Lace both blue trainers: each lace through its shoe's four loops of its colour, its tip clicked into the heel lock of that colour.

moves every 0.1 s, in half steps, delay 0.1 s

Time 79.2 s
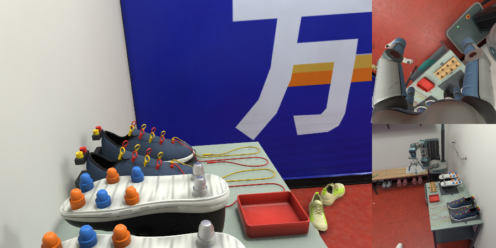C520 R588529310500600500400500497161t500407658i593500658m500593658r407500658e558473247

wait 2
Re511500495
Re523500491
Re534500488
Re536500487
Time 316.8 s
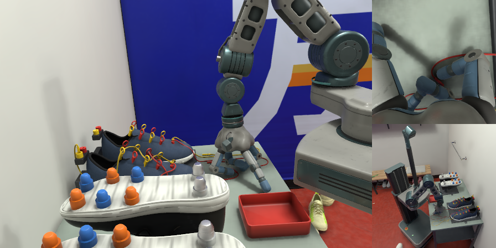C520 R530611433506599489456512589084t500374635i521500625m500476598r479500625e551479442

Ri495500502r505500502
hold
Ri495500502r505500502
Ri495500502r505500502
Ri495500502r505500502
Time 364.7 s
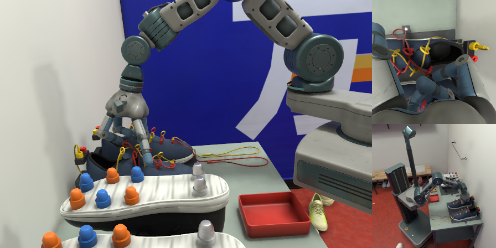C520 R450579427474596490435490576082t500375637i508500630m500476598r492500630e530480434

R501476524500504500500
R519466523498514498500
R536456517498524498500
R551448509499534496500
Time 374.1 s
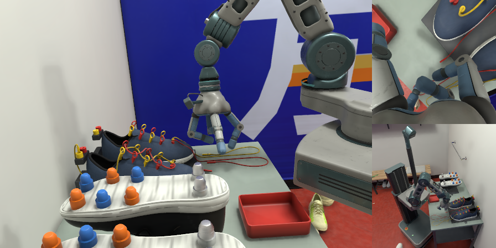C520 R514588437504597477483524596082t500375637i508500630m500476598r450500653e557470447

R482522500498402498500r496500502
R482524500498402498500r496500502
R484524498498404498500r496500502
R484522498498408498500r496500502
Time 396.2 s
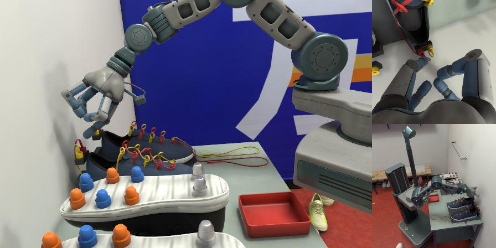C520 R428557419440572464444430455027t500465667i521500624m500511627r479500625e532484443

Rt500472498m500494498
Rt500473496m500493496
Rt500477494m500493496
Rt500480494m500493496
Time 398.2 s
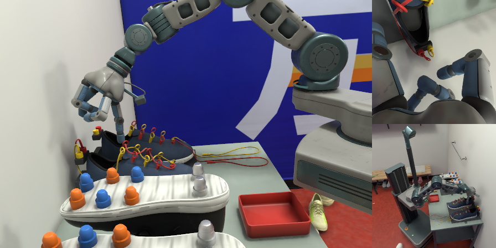C520 R428557419440572464444430455084t500374636i521500624m500477600r479500625e532484443

Ri495500502r505500502
Ri495500502r505500502
Ri495500502r505500502
Ri495500501r505500501
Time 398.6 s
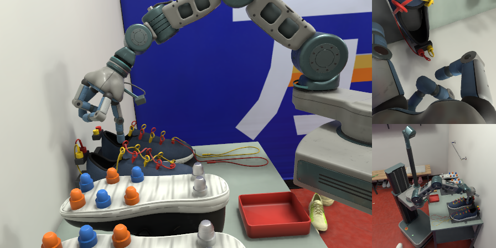C520 R428557419440572464444430455083t500374636i515500627m500476599r485500627e532484443

Ri494500500r506500500
Ri494500499r506500498
Ri493500498r507500497
Ri493500497r507500496
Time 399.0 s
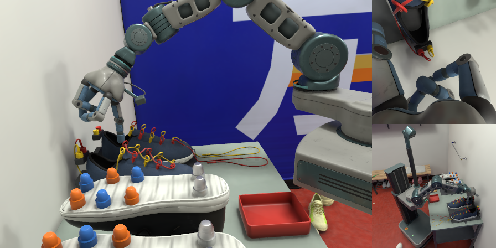C520 R428557419440572464444430455083t500374636i509500628m500476599r491500628e532484443

Ri493500496r507500496
Ri493500495r507500495
Ri493500494
R500502500r507500494
R496508497i492500494
R491518495
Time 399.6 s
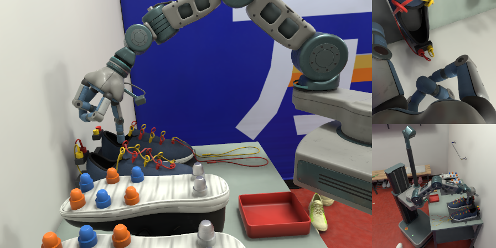C520 R428558419440572464444430455083t500374636i507500629m500476599r493500629e532484443

R485528490
R483534488e478524495
R483534490i492500493e480524495
R485532492e480522495
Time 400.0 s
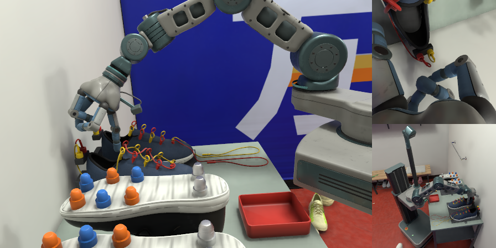C520 R425564417441572463444431455083t500374636i506500629m500476599r493500629e529487442

R489526494e488516496
R494520499
R500512502
R501510504
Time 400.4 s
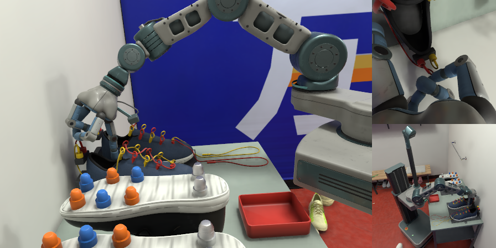C520 R423569416441572464444430455083t500374636i506500629m500476599r493500629e526491442

R502510502
R501510504
R501508506
hold
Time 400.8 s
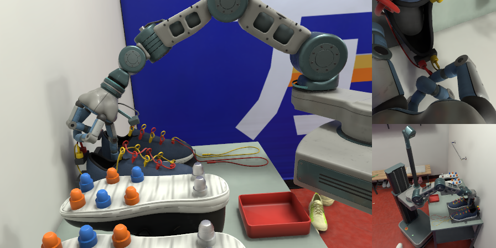C520 R423570416440571463444430455083t500374636i506500628m500476599r493500629e525492442

R501506508
R501506508
R503508508
R503508508
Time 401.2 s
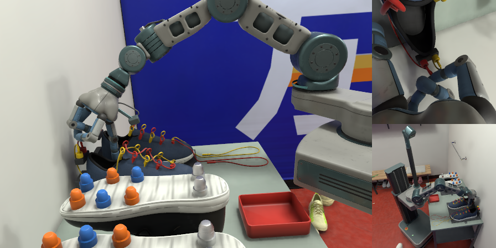C520 R423570418440571464444430455083t500374636i506500628m500476599r493500629e525492443

R501508506
R499510504
R500514502
R500518500
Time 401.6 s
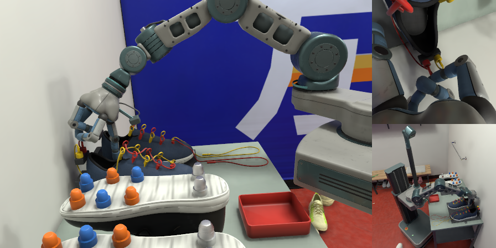C520 R423570419440571464444430455083t500374636i506500628m500476599r493500628e525492443

R500520500
R500522500r507500495
R500520500
R500518500
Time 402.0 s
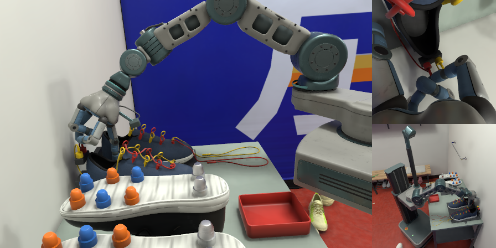C520 R423572418440571463444430455083t500374636i506500627m500476599r493500628e525493443

R500518500500500498500
hold
hold
R502512502
R502504502
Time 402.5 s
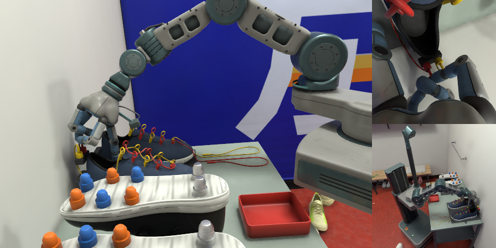C520 R423572418440571464444430455083t500374636i506500627m500476599r493500628e524493443

R502496502
R502488502
R502482502
R502482502
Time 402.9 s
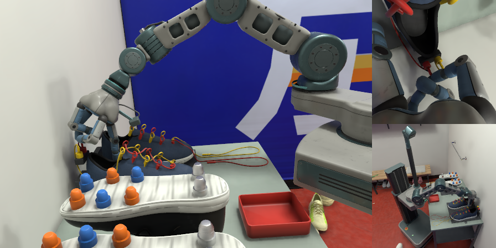C520 R423571418441572464444431455083t500374636i506500629m500476599r492500629e525492443

R502488502
hold
hold
hold
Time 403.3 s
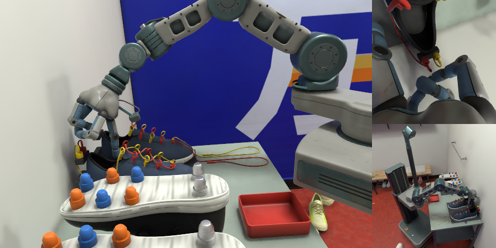C520 R424568419441572464444431455083t500374636i506500629m500476599r492500629e526491443

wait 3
R508492501
R514480500
R524460501
R534448500
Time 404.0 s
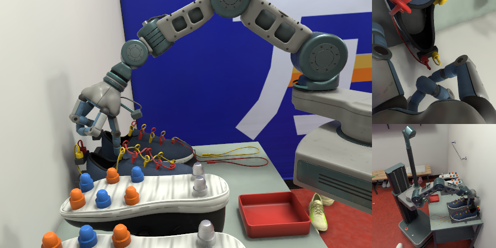C520 R426566419440572464444431455083t500374636i506500629m500476599r492500629e528489443

R546446506502502498500
R555452513503504494500
R571470529506508489500
R585490545510512483500
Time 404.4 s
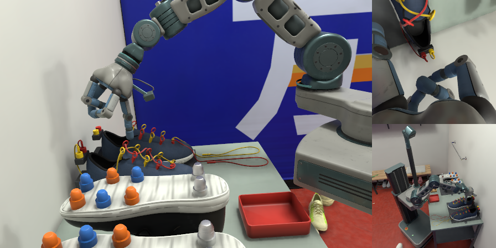C520 R436555421441574466441433455083t500374636i506500629m500476599r492500629e538480444

R599506559513516478500
R604514566514520474500
R606518568512520471500
R606520568512520471500
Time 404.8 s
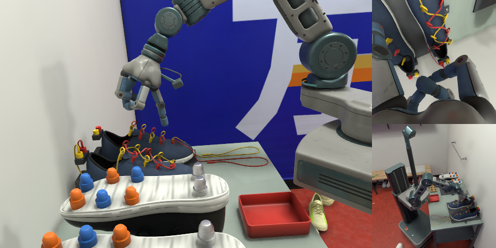C520 R457557435451585480426447459083t500374636i506500629m500476599r492500629e553472444

R606528566510520469500
R605536562508522469500
R601548560508522469500
R598560555508522469500e517502508
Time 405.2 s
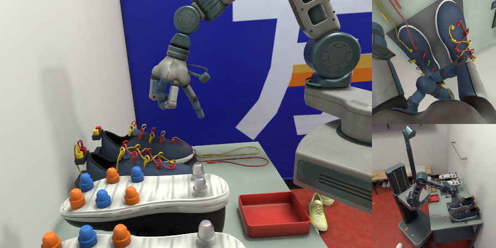C520 R480563449467594493411467468083t500374636i506500629m500476599r492500629e563467446

R598566553506522469500e506510513
R596568551504522470500
R585568545502520470500
R571570540502520470500
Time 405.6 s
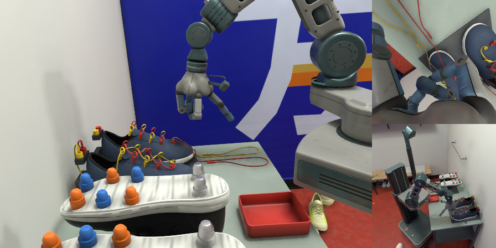C520 R501577460488599500402488482083t500374636i506500629m500476599r492500629e566469448

R547572528502522470500
R520568515499520474500
R503552504499514480500
R498534502500510486500
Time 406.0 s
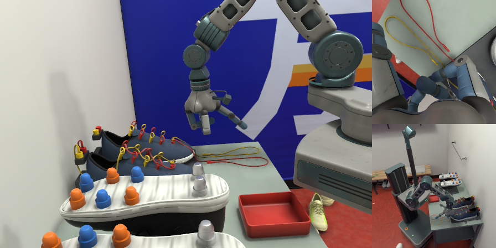C520 R510592465508600500400508497083t500374636i506500629m500476599r492500629e555475452

R498516500
hold
hold
hold
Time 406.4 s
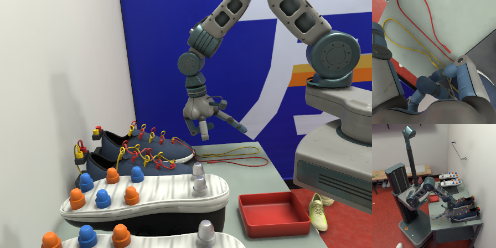C520 R510595466512599500401512500083t500374636i506500629m500476599r492500629e550478452

Rt500517514i505500496m500510510r495500496
Rt500558531i513500497m500535523r489500497
Rt500599527m500538523
Rt500602507i508500498m500530516r494500498
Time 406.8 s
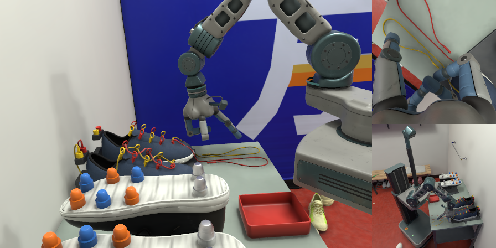C520 R510595466512599500401512500066t500410660i513500626m500494614r486500626e550478452

Rt500563495i503500499m500515507r497500498
Rt500526493i504500499m500506501r496500499
Rt500512495i503500500m500506501
Rt500509496r498500500
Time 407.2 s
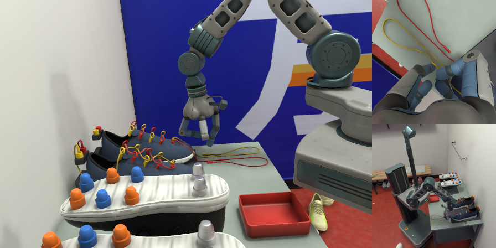C520 R510595465512599500401512500005t500492661i520500625m500516623r481500625e550478452

Rm500504501
Rt500493501m500495502
Rt500492501m500495502
Rt500492500m500495502
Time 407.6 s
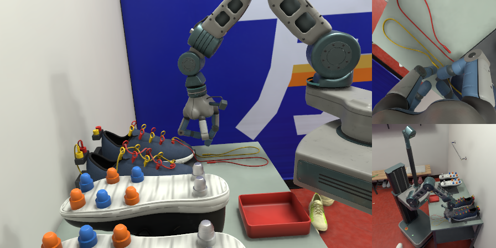C520 R510595465512599500401512500003t500495658i521500625m500518625r479500625e550478452

Rt500475508m500495502
Rt500473508m500495501
Rt500473507m500495501
Rt500472503m500494500
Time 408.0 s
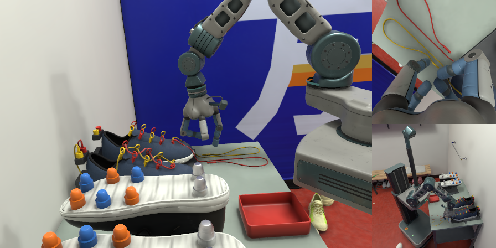C520 R510595465512599500401512500024t500469666i521500625m500512627r479500625e550478452

Rt500472501m500494499
Rt500472499m500493497
Rt500473496m500493496
Rt500476495m500493496
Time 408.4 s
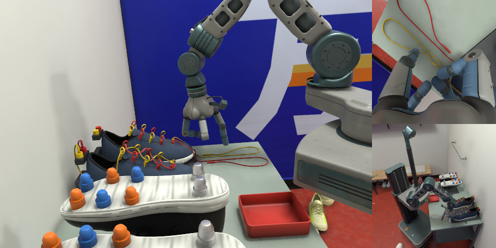C520 R510595465512599500401512500051t500435667i521500625m500505626r479500625e550478452

Rt500480494m500493495
Rt500484494m500493495
Rt500492496m500494500
Rt500490495m500494495
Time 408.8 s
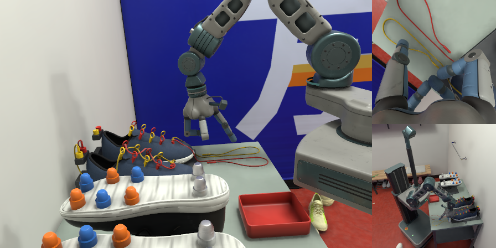C520 R510595465512599500401512500068t500410660i521500625m500496621r479500625e550478452

Rt500485492m500494494
Rt500482490m500494492
Rt500484490m500494493
Rt500486490m500494494
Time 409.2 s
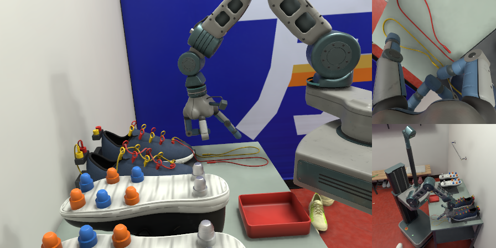C520 R510595465512599500401512500078t500392651i521500625m500489615r479500625e550478452

Rt500488490m500495494
Rt500489490m500495494
Rt500492492m500495494
Rm500495494
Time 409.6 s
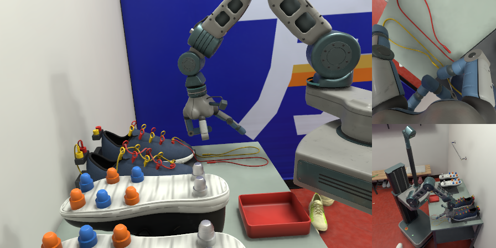C520 R510595465512599500401512500087t500377639i521500625m500483608r479500625e550478452

Rm500495493
Rm500496493
Rm500497495
hold
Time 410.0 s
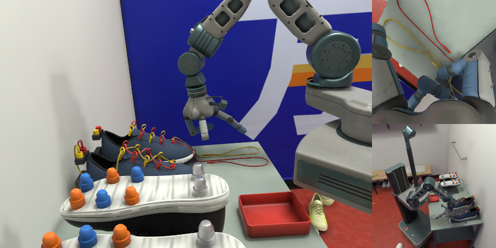C520 R510595465512599500401512500082t500376638i521500625m500478600r479500625e550478452

R504508503
R508518503
R513532506
R517542506
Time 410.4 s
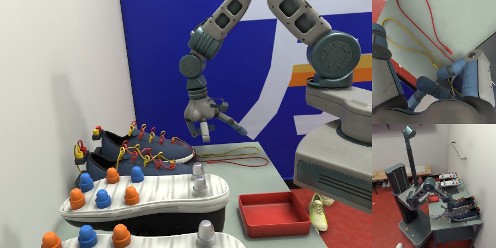C520 R511598466512599500401512500081t500376638i521500625m500477598r479500625e549479453

R518546504
R512546504
R506540503
R502530500
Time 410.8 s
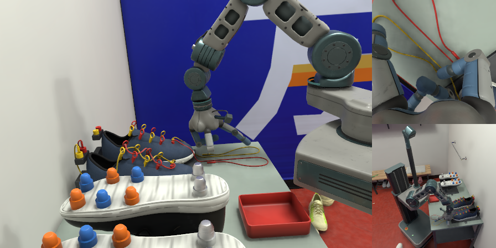C520 R514607467513599500401513500081t500376638i521500625m500477598r479500625e546483455

R500520500
R500510500
R500504500
hold
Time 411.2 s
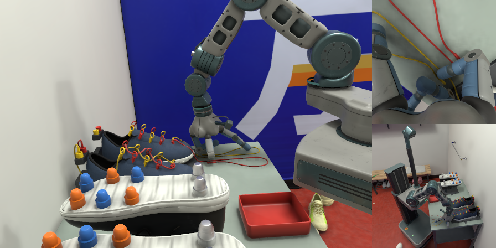C520 R514611467512599500401512500081t500376638i521500625m500477598r479500625e543486455

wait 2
Ri495500502r505500502
hold
Ri495500502r505500502
Ri495500502r505500502
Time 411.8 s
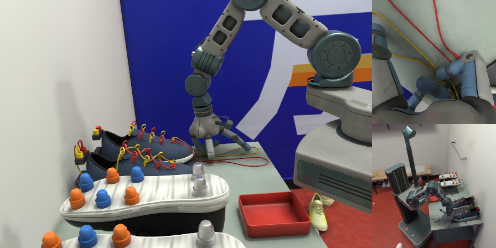C520 R514611467512599500401512500081t500376638i517500626m500477598r483500626e543486455

Ri495500502r505500502
Ri495500501r505500501
Ri495500501r505500501
Ri494500500r505500501
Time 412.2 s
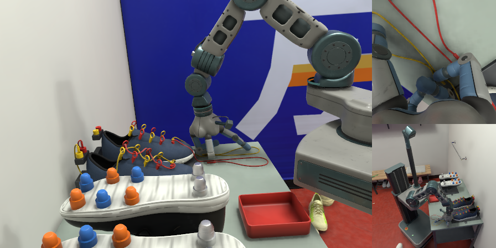C520 R514611467512599500401512500081t500376638i511500626m500477598r489500628e543486455

Ri494500499r505500501
Ri494500498r505500501
Ri494500498r506500499
hold
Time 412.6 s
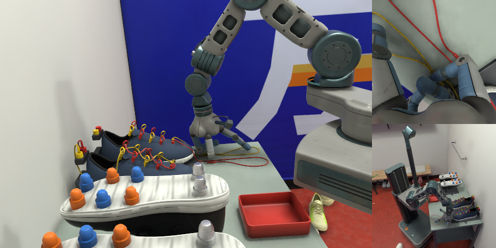C520 R514611467512599500401512500081t500376638i508500628m500477598r492500629e544486455

R500504500i493500496
R500498500
R500488500
R500474500
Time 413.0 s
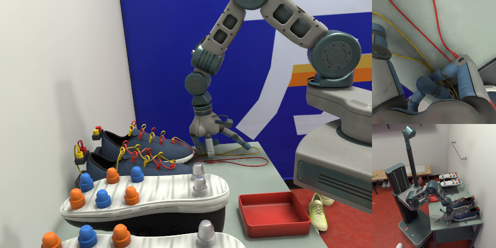C520 R514610467512599500401512500081t500376638i507500630m500477598r493500631e544485455

R500466500
R500468500
R500478500
R500488500
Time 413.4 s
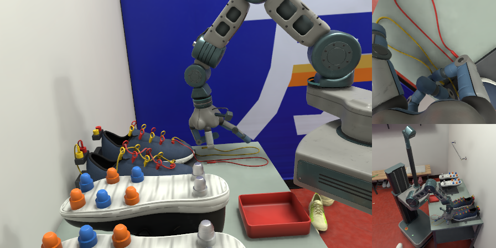C520 R514604467512599500401512500081t500376638i507500630m500477598r493500631e547482454

hold
hold
hold
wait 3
R494484503500506500500
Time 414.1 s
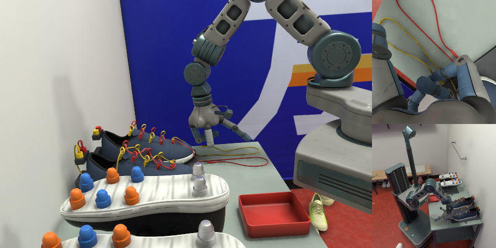C520 R514603467512599500401512500081t500376638i507500630m500477598r493500631e548481454

R485464506498510502500
R473438509495516505500
R460420509495522507500
R445420507495526507500
